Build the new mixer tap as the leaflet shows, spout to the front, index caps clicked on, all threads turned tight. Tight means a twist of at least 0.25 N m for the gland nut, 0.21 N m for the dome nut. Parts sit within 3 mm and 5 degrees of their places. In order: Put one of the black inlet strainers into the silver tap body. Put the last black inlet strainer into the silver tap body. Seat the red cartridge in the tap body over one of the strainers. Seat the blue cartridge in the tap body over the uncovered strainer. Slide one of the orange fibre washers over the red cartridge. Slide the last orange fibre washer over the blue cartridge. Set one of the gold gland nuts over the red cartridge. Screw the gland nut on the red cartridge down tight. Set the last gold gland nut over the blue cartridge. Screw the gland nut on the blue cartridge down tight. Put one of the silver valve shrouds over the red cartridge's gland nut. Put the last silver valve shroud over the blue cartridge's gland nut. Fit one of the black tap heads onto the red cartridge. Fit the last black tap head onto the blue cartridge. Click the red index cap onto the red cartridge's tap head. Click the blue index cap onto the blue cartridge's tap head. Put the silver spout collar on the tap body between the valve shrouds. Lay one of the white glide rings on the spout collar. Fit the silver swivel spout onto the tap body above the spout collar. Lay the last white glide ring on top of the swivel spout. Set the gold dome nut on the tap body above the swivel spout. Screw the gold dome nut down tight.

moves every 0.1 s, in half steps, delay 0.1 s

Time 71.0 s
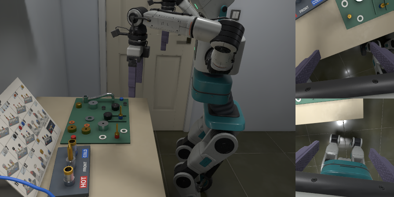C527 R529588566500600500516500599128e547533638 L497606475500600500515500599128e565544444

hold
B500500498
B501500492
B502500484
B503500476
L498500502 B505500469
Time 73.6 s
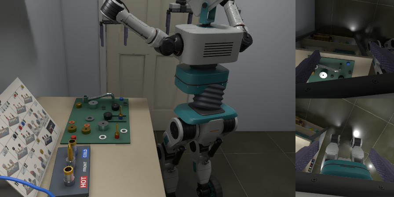C527 R557588646500600500595500531128e630533663 L462606634500600500595500531128e465544559

B507500448
B506500454
B506500460
L500500498 B505500467
R498500500 B503500474
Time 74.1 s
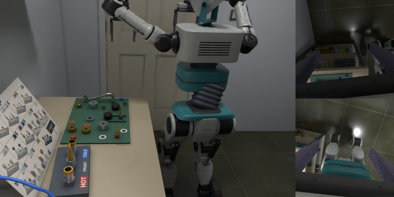C527 R568588654500600500599500515128e641533659 L471606657500600500599500516128e462544580

B502500482
L499498496 B502500490
B499500499
R498500500 B491500508
B479499518
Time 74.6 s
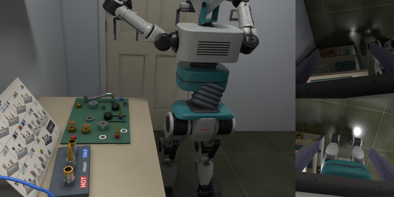C527 R571588655500600500599500511128e645533657 L475606662500600500599500512128e462544588

L499498496 B467499528
L499498494 B457499537
B448498544
B442497549
B439497552
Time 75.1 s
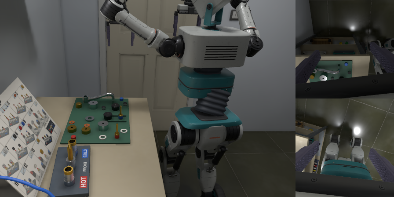C527 R565588630500600500597500524128e639533644 L468607624500600500597500525128e465545554

R500500498 B438497553
L500500500 B438497553
R500500500 B442497550
B448498545
B456498538
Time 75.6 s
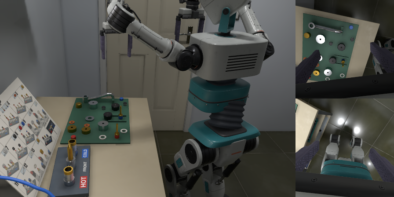C527 R563588590500600500590500543128e632533619 L470606565500600501590500543128e480545496

B465499530
R501500504 B476500520
L499500504 B489500510
L499502506
hold
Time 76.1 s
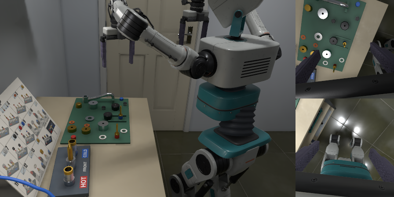C527 R564587574500600500586500551128e631533607 L474606541500600501586500551128e492545469

hold
hold
hold
hold
L500502500500496500500
L499516494500470500500
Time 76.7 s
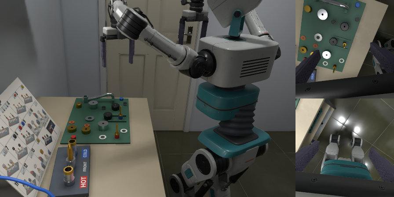C527 R564588575500600500586500550128e631533607 L473606543500600500586500551128e492544470

L498532488500440500500
L497542482500420500500
L498546478500408500500
L497546474500402500500
L496542470500404500500e517490481
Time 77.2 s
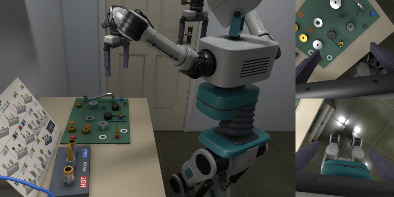C527 R564588575500600500586500550128e631533607 L473616538500600500535500594128e494545465

L496530468500416500500
L494518471500434500500
L497508482500462500500
hold
hold
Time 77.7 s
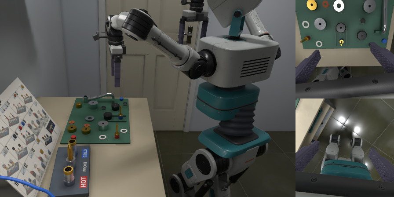C527 R564588575500600500586500550128e631533607 L472622531500600501476500597128e497543461

hold
L496490503500500500460
L493484507500500500460
L483504519500502500460
L472532532
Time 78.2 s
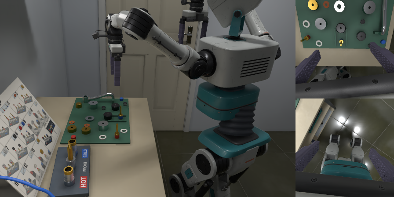C527 R564588575500600500586500550128e631533607 L471621532500600500476500597128e497543462

L460564544500502500500
L453586550500504502460
L455600549500504502460e461526571
L458606547502504502463e465530572
L463604540502504502500e470536565
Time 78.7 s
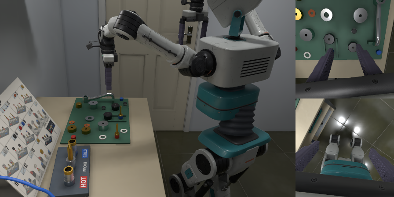C527 R564588575500600500586500550128e631533607 L460639544500600499478501598048e487547478

L469594530502504502500e476536554
L481570518
L492544510502502502500
L497522505
hold
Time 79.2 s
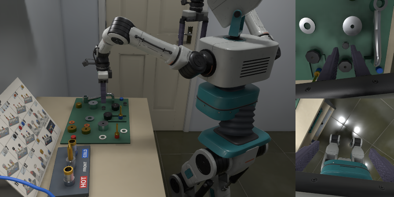C527 R564588575500600500586500550128e631533607 L454661550500600499481501598031e481556492

hold
hold
L502508500500526508500
L502514502499550516500
L502514502501548516500
